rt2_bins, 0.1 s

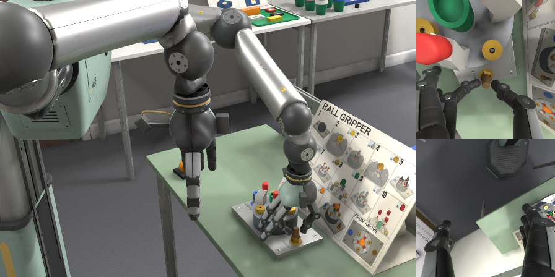R 361 -303 396, 0 0 -100, 0 100 0, 126, tips 0 -75 145, 23 74 147, 0 74 147, -23 74 147. L 570 18 59, -1 1 -100, 99 16 -1, 18, tips 0 19 145, 23 -84 142, 0 -17 146, -23 -89 140. Base. Camera 441 -1092 897, -6 88 -46, 100 5 -4

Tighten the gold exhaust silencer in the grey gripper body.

0 128 128 128 128 128 128 0 128 128 128 128 128 128 128 128 128 128 128 128 129 128 128 137 133 128 217 128 128 128 128 127 128 128 128 128 128 126 126 128 128 128
